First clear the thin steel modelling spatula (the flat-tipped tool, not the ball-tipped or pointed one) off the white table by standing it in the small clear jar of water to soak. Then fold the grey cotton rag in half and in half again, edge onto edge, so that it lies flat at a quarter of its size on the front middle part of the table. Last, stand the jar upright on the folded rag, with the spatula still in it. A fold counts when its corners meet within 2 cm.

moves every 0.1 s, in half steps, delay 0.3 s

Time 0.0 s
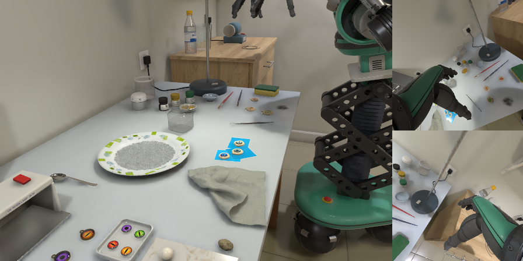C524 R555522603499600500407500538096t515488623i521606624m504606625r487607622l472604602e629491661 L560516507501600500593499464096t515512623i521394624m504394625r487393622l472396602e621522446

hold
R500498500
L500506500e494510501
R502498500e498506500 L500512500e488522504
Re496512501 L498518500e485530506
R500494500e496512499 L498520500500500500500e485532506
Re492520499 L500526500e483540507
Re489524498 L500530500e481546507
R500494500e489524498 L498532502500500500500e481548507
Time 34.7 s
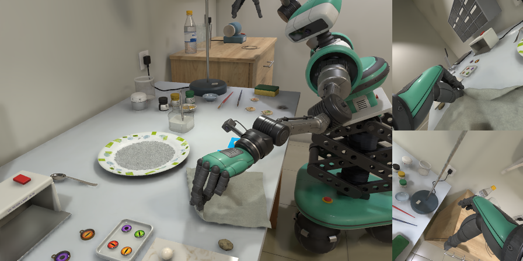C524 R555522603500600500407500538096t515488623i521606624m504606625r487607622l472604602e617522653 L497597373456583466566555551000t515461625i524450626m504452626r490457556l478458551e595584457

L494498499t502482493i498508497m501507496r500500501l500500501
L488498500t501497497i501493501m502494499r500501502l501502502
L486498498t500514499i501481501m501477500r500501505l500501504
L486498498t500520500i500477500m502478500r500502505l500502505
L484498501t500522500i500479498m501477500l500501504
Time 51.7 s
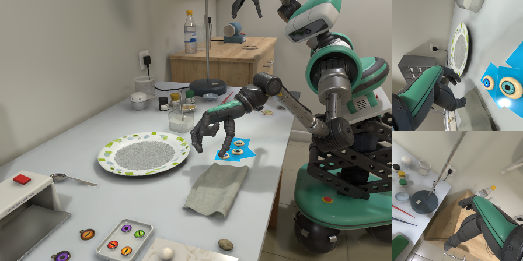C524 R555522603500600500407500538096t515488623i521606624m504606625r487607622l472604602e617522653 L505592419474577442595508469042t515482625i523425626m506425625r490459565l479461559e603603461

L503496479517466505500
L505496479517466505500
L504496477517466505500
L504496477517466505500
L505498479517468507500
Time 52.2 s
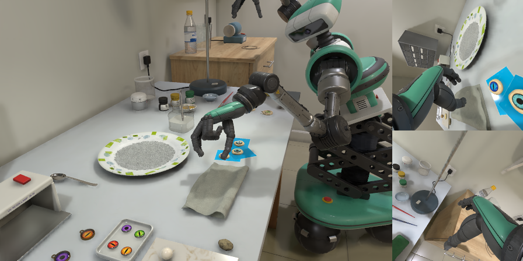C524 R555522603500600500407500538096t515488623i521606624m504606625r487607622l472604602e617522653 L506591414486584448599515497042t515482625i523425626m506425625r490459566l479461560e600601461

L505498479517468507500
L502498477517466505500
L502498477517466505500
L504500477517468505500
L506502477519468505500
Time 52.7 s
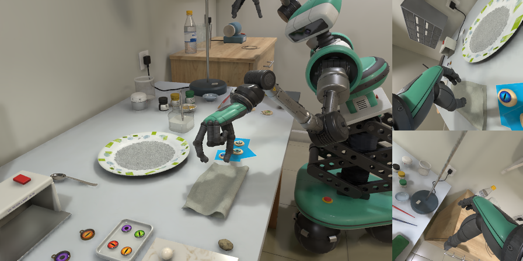C524 R555522603500600500407500538096t515488623i521606624m504606625r487607622l472604602e617522653 L508591409495591459594518530042t515482625i523425626m506425625r490459566l479461560e597598460

L506502477517466505500
L505502479517466505500
L503502479517468505500
L504502477517468505500
L506504477517466505500
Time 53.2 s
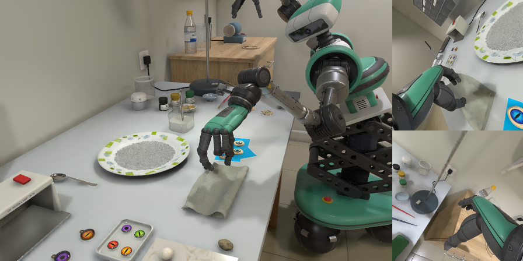C524 R555522603500600500407500538096t515488623i521606624m504606625r487607622l472604602e617522653 L509592403501597474579515559042t515482625i523425626m506425625r490459566l479461560e594591460

L506504477517466507500
L505504479517468507500
L505506481515472506500
L504510485511478502500
L502514489507486503500
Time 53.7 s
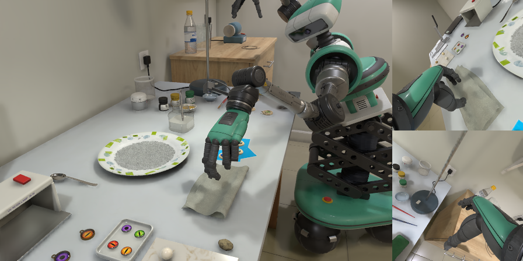C524 R555522603500600500407500538096t515488623i521606624m504606625r487607622l472604602e617522653 L510593398502599489559508580042t515482625i523425626m506425625r490459566l479461560e591583459

L501516496504494501500
L502512498
L500506500
hold
hold
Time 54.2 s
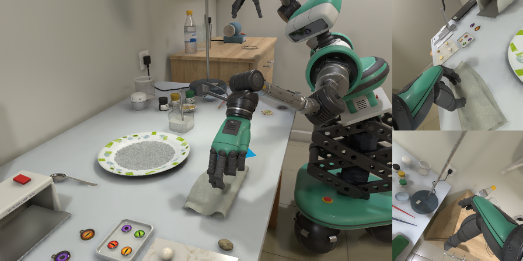C524 R555522603500600500407500538096t515488623i521606624m504606625r487607622l472604602e617522653 L511596395499600500541501591042t515482625i523425626m506425625r490459566l479461560e590578458

hold
L502502500
L502508500
L502514500
L500516502
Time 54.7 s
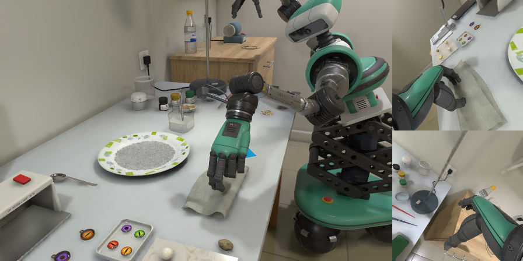C524 R555522603500600500407500538096t515488623i521606624m504606625r487607622l472604602e617522653 L511597395500600500541500591042t515482625i523425626m506425625r490459566l479461560e590578458

L500512502
L500508500
L502506500
hold
L500508500
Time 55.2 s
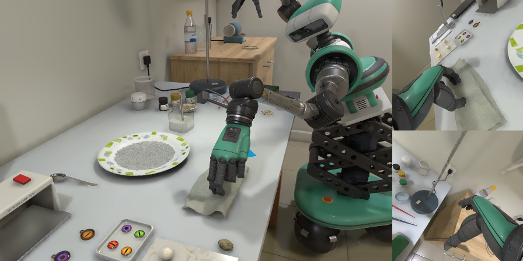C524 R555522603500600500407500538096t515488623i521606624m504606625r487607622l472604602e617522653 L511600395499600500542500591042t515482625i523425626m506425625r490459566l479461560e590581459

hold
Lt500501500
hold
hold
Lt500501500
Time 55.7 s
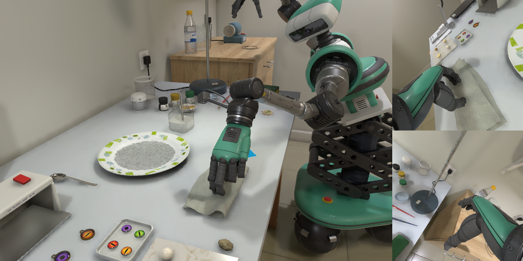C524 R555522603500600500407500538096t515488623i521606624m504606625r487607622l472604602e617522653 L511600395499600500542500591041t515481624i523425626m506425625r490459566l479461560e590582459

L500508498504500497500
hold
hold
Lt500501500i501500500
hold
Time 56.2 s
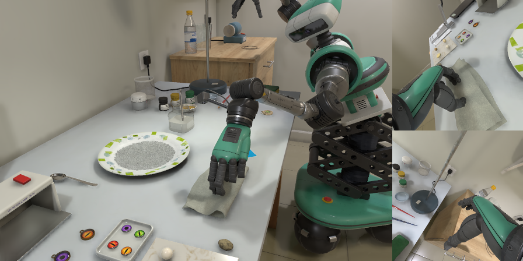C524 R555522603500600500407500538096t515488623i521606624m504606625r487607622l472604602e617522653 L511600395500600501542499591041t515481624i523425626m506425625r490459566l479461560e590581459

Lm501499501
hold
hold
Lt500495500i500505500m500505500
hold
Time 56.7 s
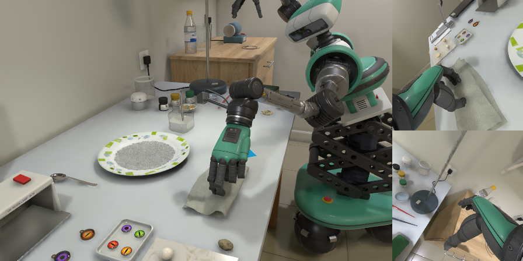C524 R555522603500600500407500538096t515488623i521606624m504606625r487607622l472604602e617522653 L511600395500600501541499591042t515482624i524425625m506425625r490459566l479461560e590580459

Li499505500
L500510500t500496500i500505500m500505500
Lt500496500i500505500m500505500
Lt500496500i500505500
Lt500495500i500505500m500505500
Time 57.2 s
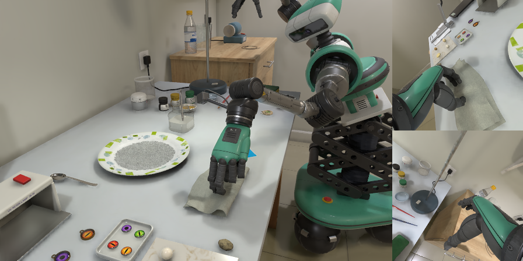C524 R555522603500600500407500538096t515488623i521606624m504606625r487607622l472604602e617522653 L511600395500600501541499591035t515479624i524429625m507429625r490459566l479461560e590580459

Lt500495500i500505500m500505500
Lt500495500i500505500
Lt500495500i500505500m500505500
Lt500495500i500505500m500505500
Lt500495500i500505500
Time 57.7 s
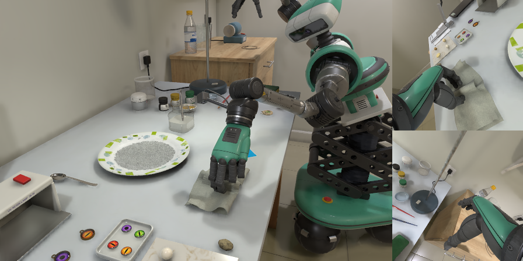C524 R555522603500600500407500538096t515488623i521606624m504606625r487607622l472604602e617522653 L511600395500600501542499591023t515474624i524436625m507437625r490459566l479461560e590580459

Lt500494500i500505500m500505500
Lt500494500i500505500m500505500
Lt500494500i500506500m500505500
Lt500494500i500506500m500505500
Lt501493499i500507499m500505500
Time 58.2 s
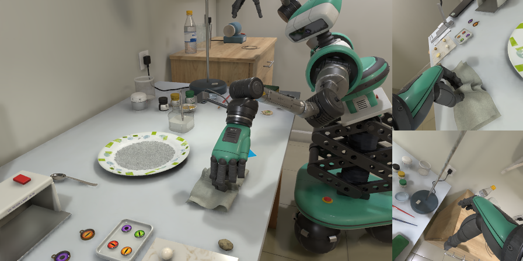C524 R555522603500600500407500538096t515488623i521606624m504606625r487607622l472604602e617522653 L511600395500600501542499591010t515468625i524444626m507443625r490459566l479461560e590580459

Lm499506500
Lt501493498i498504499m499503499
Lt502483495i497507497m499507496r500500498l500500498
L500510498t503475491i496511496m499510494r500500497
Lt504474490i496512495m499511494l500500497
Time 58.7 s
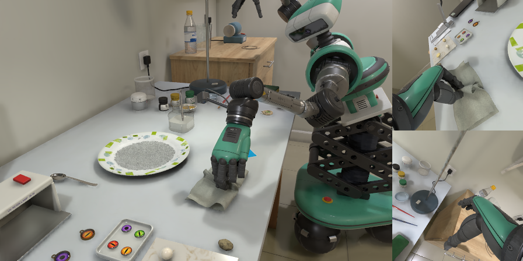C524 R555522603500600500407500538096t515488623i521606624m504606625r487607622l472604602e617522653 L511600395500600501542499591000t514464625i525451625m507449626r490459566l479461560e590580459

Lr500500497
Lr500500497l501499498
Ll501499498
Lr500500497l501499498
Ll500500498
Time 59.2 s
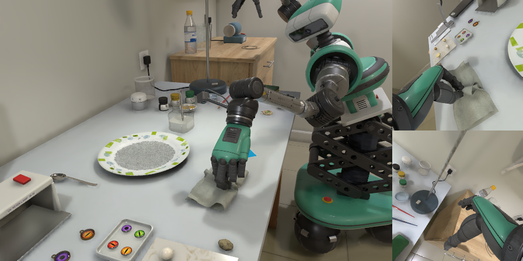C524 R555522603500600500407500538096t515488623i521606624m504606625r487607622l472604602e617522653 L511600395500600501542499591000t514463625i523451625m509450626r490459563l479461557e590580459

Lr500499497l500500498
Ll500500498
L498506500r499499498l500500498
L500502500r499499498l500499498
L500492498
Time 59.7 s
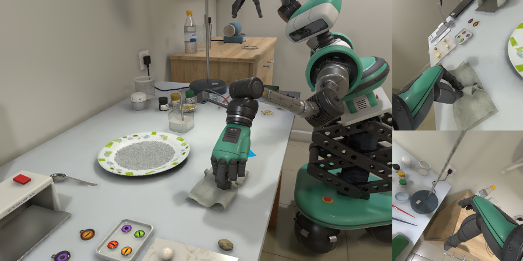C524 R555522603500600500407500538096t515488623i521606624m504606625r487607622l472604602e617522653 L511600395500600501542499591000t514463625i523451625m509450626r491459559l479460554e590580459

L500480498r500499499l500499499
L500468500
L500462502498502502500
L500458500493506507500r500499500
L500456500487512510500
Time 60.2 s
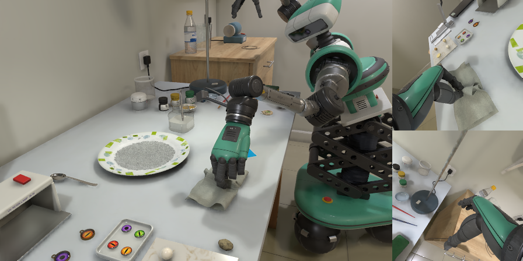C524 R555522603500600500407500538096t515488623i521606624m504606625r487607622l472604602e617522653 L511599395501600501541498591000t514463625i523451625m508450626r490458556l478459551e590578458

L502454500482514513500
L502450498479518518500
L503454495477520518500
L503464493475520518500
L501474492475518518500
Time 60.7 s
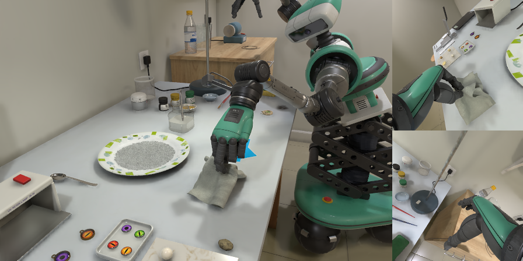C524 R555522603500600500407500538096t515488623i521606624m504606625r487607622l472604602e617522653 L511588395494600494548509587000t514463625i523451625m508450626r490457556l478458551e590580459

L498486490477518518500
L496492488477520518500
L496494486475520520500
L496494486477520520500
L498496486479518518500
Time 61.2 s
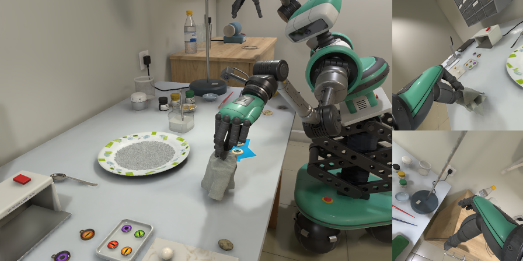C524 R555522603500600500407500538096t515488623i521606624m504606625r487607622l472604602e617522653 L510579392475594475559535573000t514463625i523451625m508450626r490457556l478458551e592593461

L498498488480516513500
L498498490485510510500
L499498494491506508500
hold
hold
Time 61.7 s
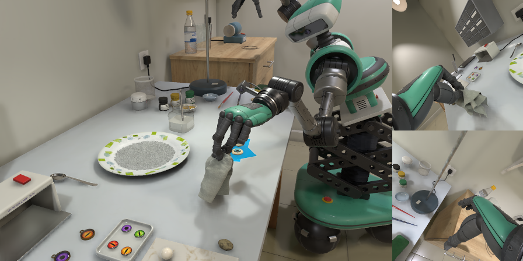C524 R555522603500600500407500538096t515488623i521606624m504606625r487607622l472604602e617522653 L508578389457583465562556555000t514463625i523451625m508450626r490457556l478458551e594602464

hold
hold
hold
L500500502
hold
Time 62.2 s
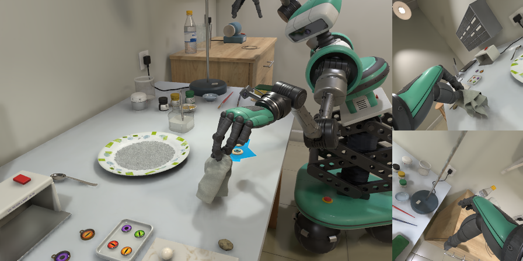C524 R555522603500600500407500538096t515488623i521606624m504606625r487607622l472604602e617522653 L508577387452579462562561549000t514463625i523451625m508450626r490457556l478458551e595604464

hold
hold
hold
L502498502497502505500
L505498503493502509500
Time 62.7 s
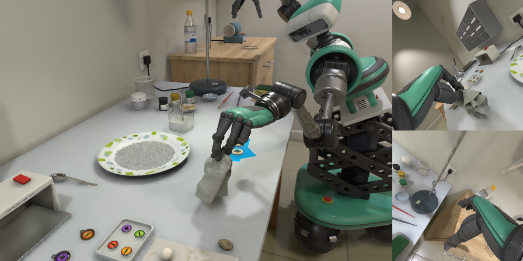C524 R555522603500600500407500538096t515488623i521606624m504606625r487607622l472604602e617522653 L508577388452579462562561549000t514463625i523451625m508450626r490457556l478458551e595604465

L511502508486500516500
L521506515481500521500
L529514520481500523500
L534520523483500523500
L537524527488500516500
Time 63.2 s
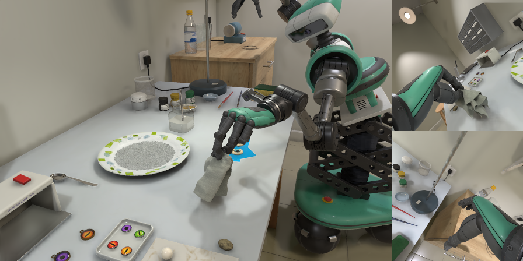C524 R555522603500600500407500538096t515488623i521606624m504606625r487607622l472604602e617522653 L508577388447574458558568545000t514463625i523451625m508450626r490457556l478458551e596608467

L537526527491500509500
L532528525
L530532522502500498500
L528534520507500493500
L525534518509500491500
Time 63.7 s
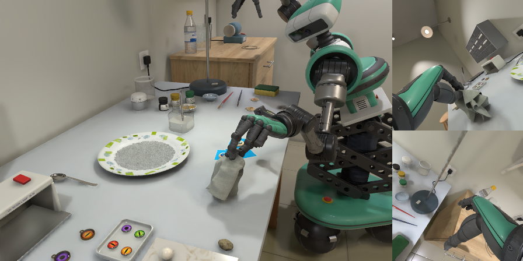C524 R555522603500600500407500538096t515488623i521606624m504606625r487607622l472604602e617522653 L516582394436558450546582536000t514463625i523451625m508450626r490457556l478458551e603624477

L521532517508500489500
L519532515508500489500
L516528512508500489500
L514522510509502491500
L509514507507502493500
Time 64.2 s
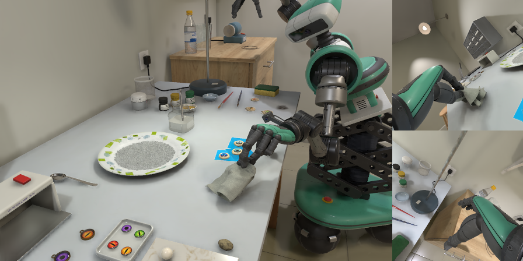C524 R555522603500600500407500538096t515488623i521606624m504606625r487607622l472604602e617522653 L523591400439563452550577539000t514463625i523451625m508450626r490457556l478458551e609629482

L505510505503500495500
L502504502
hold
hold
hold
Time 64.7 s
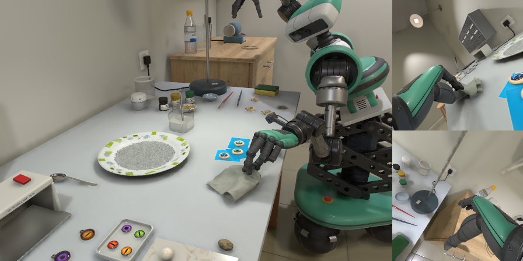C524 R555522603500600500407500538096t515488623i521606624m504606625r487607622l472604602e617522653 L526596402444570456556571543000t514463625i523451625m508450626r490457556l478458551e611631483

hold
hold
hold
L506500501500502500500
L513500504500504500500
